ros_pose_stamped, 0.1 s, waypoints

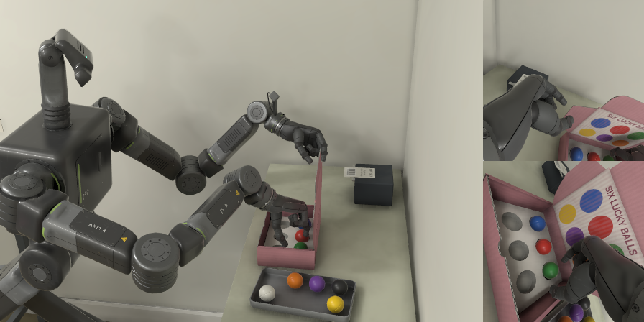R 603 45 865, 27 -16 -95, 74 66 10, 33, tips 16 12 124, 15 75 125, 7 45 63, -10 43 56, -22 42 51. L 633 271 975, 37 -78 -50, -90 -43 0, 12, tips 15 -28 124, 15 -66 126, 7 -43 74, -10 -40 66, -21 -39 59. Base. Camera 746 -1181 1727, -19 87 -46, 98 19 -5
right_pose: {position: {x: 0.6025, y: 0.0452, z: 0.8654}, orientation: {x: 0.411, y: 0.897, z: -0.017, w: 0.160}}
right_gripper: {position: 0.0333}
right_thumb: {thumb_x: 0.0160, thumb_y: 0.0117, thumb_z: 0.1239}
right_index: {index_x: 0.0147, index_y: 0.0751, index_z: 0.1254}
right_middle: {middle_x: 0.0067, middle_y: 0.0450, middle_z: 0.0628}
right_ring: {ring_x: -0.0104, ring_y: 0.0434, ring_z: 0.0556}
right_little: {little_x: -0.0220, little_y: 0.0420, little_z: 0.0512}
left_pose: {position: {x: 0.6329, y: 0.2708, z: 0.9753}, orientation: {x: 0.731, y: -0.462, z: 0.425, w: 0.268}}
left_gripper: {position: 0.0121}
left_thumb: {thumb_x: 0.0148, thumb_y: -0.0276, thumb_z: 0.1242}
left_index: {index_x: 0.0150, index_y: -0.0662, index_z: 0.1258}
left_middle: {middle_x: 0.0066, middle_y: -0.0433, middle_z: 0.0738}
left_ring: {ring_x: -0.0100, ring_y: -0.0401, ring_z: 0.0660}
left_little: {little_x: -0.0215, little_y: -0.0390, little_z: 0.0591}
base: {forward: 0.0000, left: 0.0000, turn_left: 0.000}

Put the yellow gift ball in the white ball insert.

right_pose: {position: {x: 0.5909, y: -0.0412, z: 0.8973}, orientation: {x: 0.430, y: 0.896, z: -0.011, w: 0.112}}
right_gripper: {position: 0.0276}
right_thumb: {thumb_x: 0.0150, thumb_y: 0.0167, thumb_z: 0.1249}
right_index: {index_x: 0.0147, index_y: 0.0767, index_z: 0.1254}
right_middle: {middle_x: 0.0057, middle_y: 0.0437, middle_z: 0.0729}
right_ring: {ring_x: -0.0103, ring_y: 0.0401, ring_z: 0.0639}
right_little: {little_x: -0.0210, little_y: 0.0394, little_z: 0.0581}
left_pose: {position: {x: 0.6324, y: 0.2703, z: 0.9757}, orientation: {x: 0.731, y: -0.465, z: 0.423, w: 0.267}}
left_gripper: {position: 0.0123}
left_thumb: {thumb_x: 0.0144, thumb_y: -0.0269, thumb_z: 0.1247}
left_index: {index_x: 0.0147, index_y: -0.0663, index_z: 0.1258}
left_middle: {middle_x: 0.0065, middle_y: -0.0436, middle_z: 0.0731}
left_ring: {ring_x: -0.0100, ring_y: -0.0403, ring_z: 0.0662}
left_little: {little_x: -0.0215, little_y: -0.0389, little_z: 0.0596}
base: {forward: -0.0001, left: -0.0001, turn_left: 0.000}
